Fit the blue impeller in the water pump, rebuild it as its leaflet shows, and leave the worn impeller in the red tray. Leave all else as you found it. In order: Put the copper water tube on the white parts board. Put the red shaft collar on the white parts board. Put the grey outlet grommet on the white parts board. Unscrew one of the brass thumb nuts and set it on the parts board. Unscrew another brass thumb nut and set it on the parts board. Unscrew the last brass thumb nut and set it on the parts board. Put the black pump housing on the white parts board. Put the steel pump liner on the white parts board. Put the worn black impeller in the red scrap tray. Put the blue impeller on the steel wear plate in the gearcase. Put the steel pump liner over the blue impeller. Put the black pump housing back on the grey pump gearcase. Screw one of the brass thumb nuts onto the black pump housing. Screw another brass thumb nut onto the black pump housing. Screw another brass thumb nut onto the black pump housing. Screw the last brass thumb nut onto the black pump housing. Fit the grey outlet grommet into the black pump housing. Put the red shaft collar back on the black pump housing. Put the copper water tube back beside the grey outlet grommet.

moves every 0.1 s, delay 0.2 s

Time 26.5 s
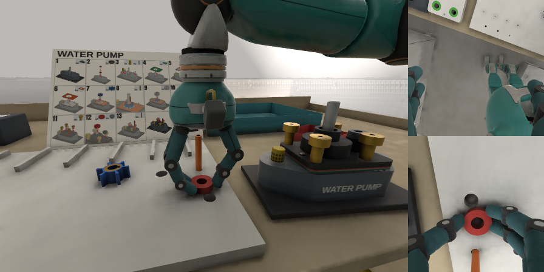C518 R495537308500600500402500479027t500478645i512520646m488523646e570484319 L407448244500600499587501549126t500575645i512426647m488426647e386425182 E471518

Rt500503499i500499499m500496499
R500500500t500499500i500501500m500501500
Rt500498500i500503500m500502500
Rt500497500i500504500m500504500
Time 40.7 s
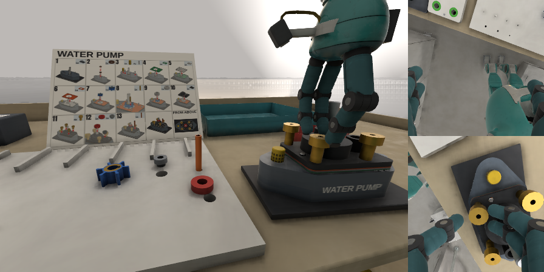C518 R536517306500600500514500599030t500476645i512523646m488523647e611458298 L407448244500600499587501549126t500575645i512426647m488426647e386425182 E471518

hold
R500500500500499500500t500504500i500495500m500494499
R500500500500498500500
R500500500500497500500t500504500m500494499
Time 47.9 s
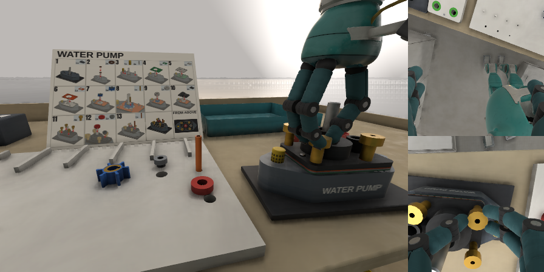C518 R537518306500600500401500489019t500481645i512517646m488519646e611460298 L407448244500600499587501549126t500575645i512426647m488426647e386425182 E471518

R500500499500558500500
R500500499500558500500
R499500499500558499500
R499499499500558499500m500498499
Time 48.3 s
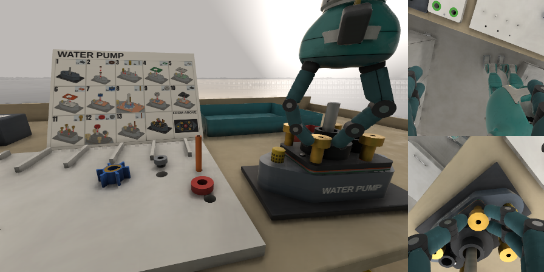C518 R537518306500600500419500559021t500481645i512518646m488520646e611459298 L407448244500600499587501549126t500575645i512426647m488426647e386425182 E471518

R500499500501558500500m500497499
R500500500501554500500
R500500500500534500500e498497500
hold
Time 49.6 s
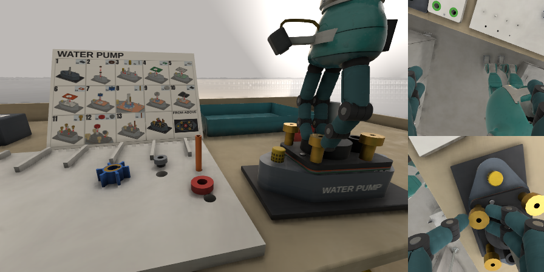C518 R536518306500600500511500599017t500484644i512519646m488518646e611459298 L407448244500600499587501549126t500575645i512426647m488426647e386425182 E471518

R501499500500471500500
R501499500499457500500
R501499500499447500500
R501500500499443500500t500509496i500490497m500492497
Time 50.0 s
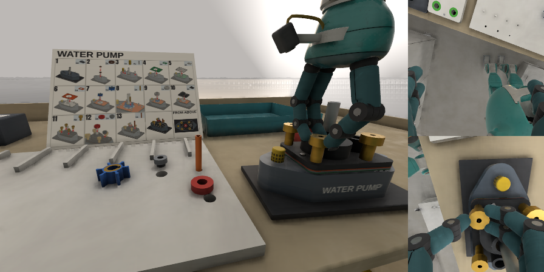C518 R536518306500600500479500598016t500485644i512518646m488517646e611459298 L407448244500600499587501549126t500575645i512426647m488426647e386425182 E471518

R500500500500442501500t500511495i500489496m500491496
R500500500500442501500t500513494i500488496m500489496
R500500500499442500500t500514494e500498500
R499499500499441500500
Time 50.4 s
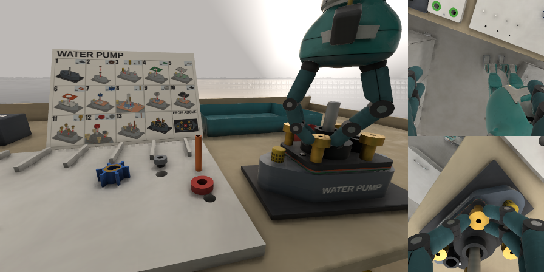C518 R537518306500600500412500547015t500485644i512517646m488517646e611460298 L407448244500600499587501549126t500575645i512426647m488426647e386425182 E471518

R499499500499445500500
R499500499500466500500
R499500498500488500500
hold
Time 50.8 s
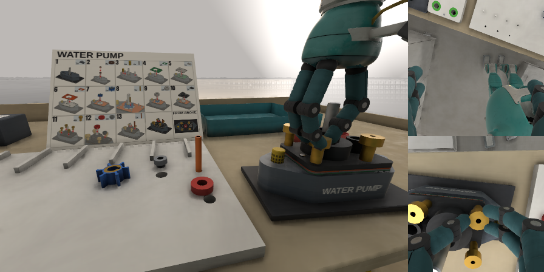C518 R537519307500600500405500468015t500485644i512516646m488516646e611460298 L407448244500600499587501549126t500575645i512426647m488426647e386425182 E471518

hold
R500500499500500500500
hold
hold
hold
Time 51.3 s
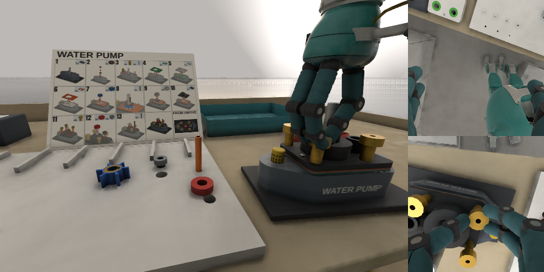C518 R537519307500600500407500463015t500485644i512516646m488516646e611460298 L407448244500600499587501549126t500575645i512426647m488426647e386425182 E471518

R500500500500500500500
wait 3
Rt500513494m500491497
R500500499500502500500t500506498i500495499m500495499
R499500498500505500500t500499500i500501500m500501500
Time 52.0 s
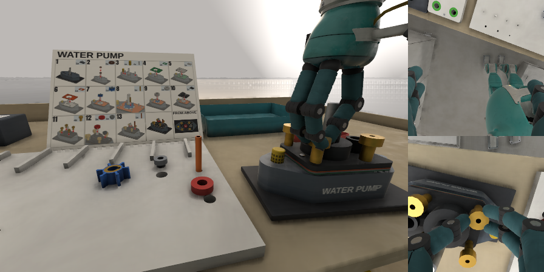C518 R537519307500600500407500463015t500485644i512516646m488516646e611460298 L407448244500600499587501549126t500575645i512426647m488426647e386425182 E471518

R499500498500517500500t500498500i500502500m500501500
R500500498500531500500t500498500i500503500m500502500
R500500498500545500500i500502500
R500500499500554500500
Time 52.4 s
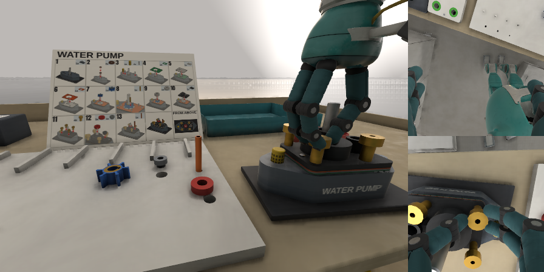C518 R537519306500600500401500489020t500481645i512518646m488519646e611460298 L407448244500600499587501549126t500575645i512426647m488426647e386425182 E471518

R500500499501558500500
R500500499501558500500m500499499
R499500499500559500500
R499500500500559500500
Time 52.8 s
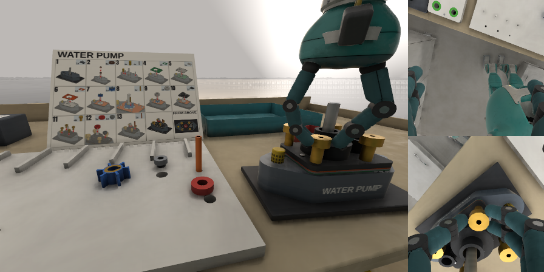C518 R537519306500600500419500559021t500481645i512519646m488520646e611460298 L407448244500600499587501549126t500575645i512426647m488426647e386425182 E471518

R499500500500558499500m500498499
R499499500500553499500
R500500500500533500500m500499500
R500500499501512500500i500499500e500495499
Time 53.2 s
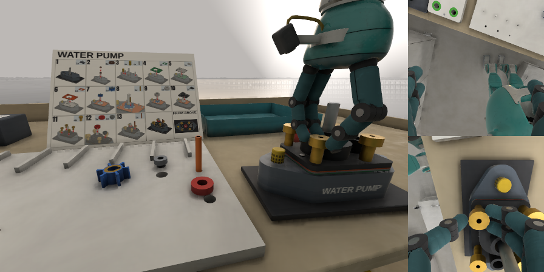C518 R536519306500600500494500600022t500481645i512520646m488520645e611460298 L407448244500600499587501549126t500575645i512426647m488426647e386425182 E471518

R500500499
hold
Rt500503501i500501500m500502501
R500500500499499500500t500503499i500497499m500499500
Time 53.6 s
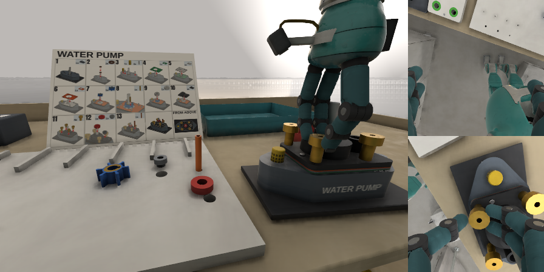C518 R536518306500600500514500599022t500481645i512520646m488520646e611458298 L407448244500600499587501549126t500575645i512426647m488426647e386425182 E471518

R500500500499498500500t500508497i500493498m500494499
R500500500500497500500t500512495i500489497m500489497
R500500500500494500500t500508497i500492498m500493498
R500500500500484500500t500509497i500491498m500492498
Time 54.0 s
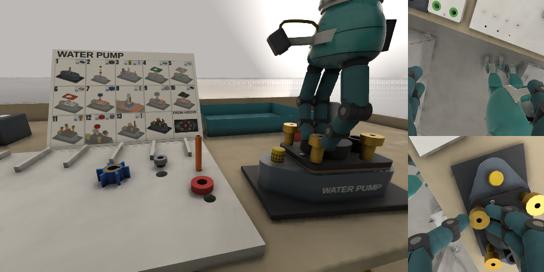C518 R536518306500600500511500599017t500484644i512518646m488519646e611458298 L407448244500600499587501549126t500575645i512426647m488426647e386425182 E471518

R501500500500471501500
R501500500500457501500t500510496
R501500500499447500500
R500500500499443500500
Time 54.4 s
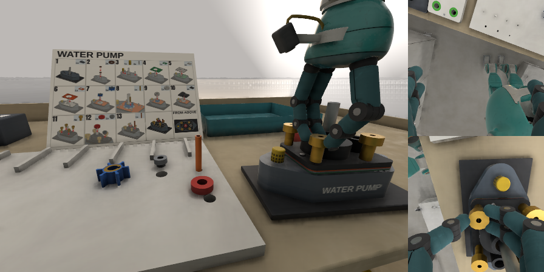C518 R536518306500600500469500595016t500484645i512518646m488518646e611458298 L407448244500600499587501549126t500575645i512426647m488426647e386425182 E471518

R500500500500442500500t500511495i500490496m500491497
R500500500500441501500t500513495i500489496m500490497
R499500500499441501500t500515494i500488496m500489496
R499500500499441500500i500488496
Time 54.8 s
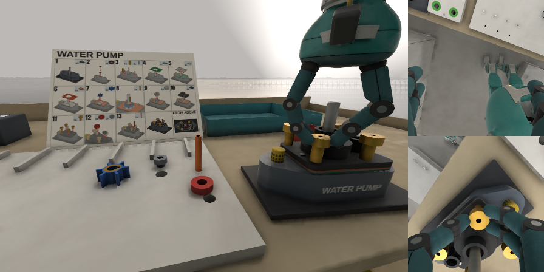C518 R537518306500600500407500537016t500485644i512517646m488518646e611459298 L407448244500600499587501549126t500575645i512426647m488426647e386425182 E471518

R499500500499445500500m500489496
R499500499500467500500
R499500498500488500500
hold
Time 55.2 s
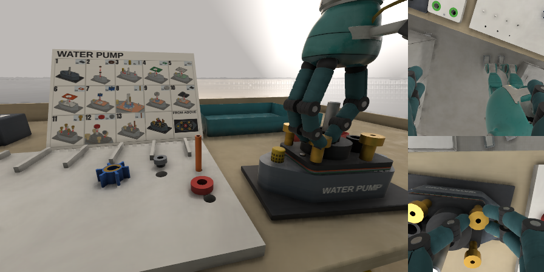C518 R537518307500600500406500465015t500484645i512516646m488517646e611461298 L407448244500600499587501549126t500575645i512426647m488426647e386425182 E471518

hold
R500500500500500500500
hold
hold
hold
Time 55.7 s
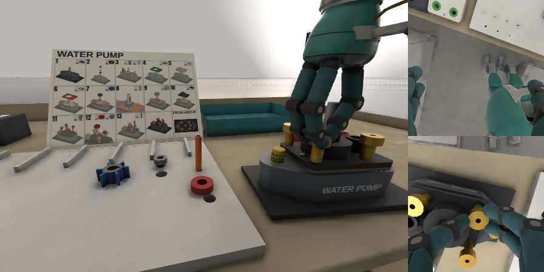C518 R537518307500600500407500463015t500484645i512516646m488517646e611461298 L407448244500600499587501549126t500575645i512426647m488426647e386425182 E471518

R500500500500500500500
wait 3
Rm500490497
R500500499500502500500t500507497i500495498m500495498
R499500498500505500500t500499500i500501500m500501500
R499500498500517500500t500498500i500502500m500502500
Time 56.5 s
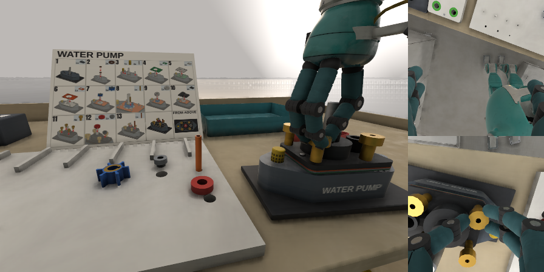C518 R537518307500600500407500464016t500484645i512516646m488518646e611461298 L407448244500600499587501549126t500575645i512426647m488426647e386425182 E471518

R500500498500532500500t500498500i500503500m500502500
R500500498500545500500i500502500
R500500499500553500500
R500500499500558500500
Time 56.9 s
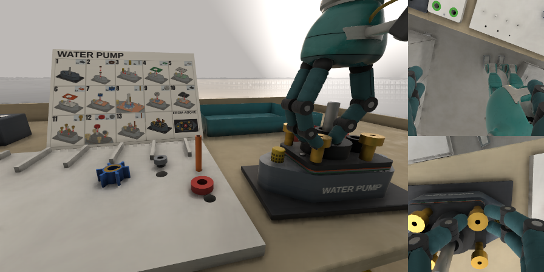C518 R537518306500600500400500507021t500481645i512519646m488520646e611460298 L407448244500600499587501549126t500575645i512426647m488426647e386425182 E471518

R499500499500558499500
R499500499500558499500
R499500500501559500500
R500500500501559500500
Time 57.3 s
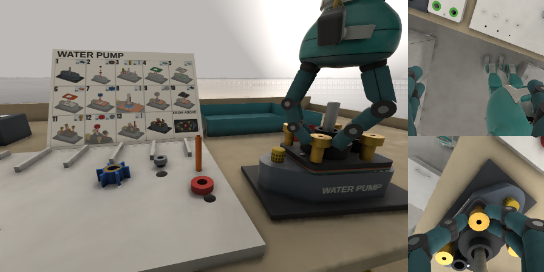C518 R536518306500600499443501582022t500481645i512519646m488521646e611460298 L407448244500600499587501549126t500575645i512426647m488426647e386425182 E471518

R500500500500554499500
R499500500500533499500m500499500
R500500500500512500500m500498500
hold
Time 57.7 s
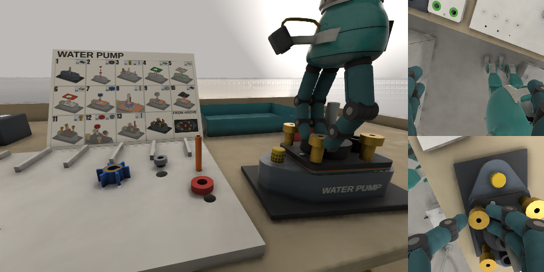C518 R536518306500600500509500600022t500481645i512520646m488521646e611460298 L407448244500600499587501549126t500575645i512426647m488426647e386425182 E471518

hold
R500500499500498500500t500503500i500501500m500497500
R499500499500497500500
R499500500500497500500t500499500i500499500m500501500
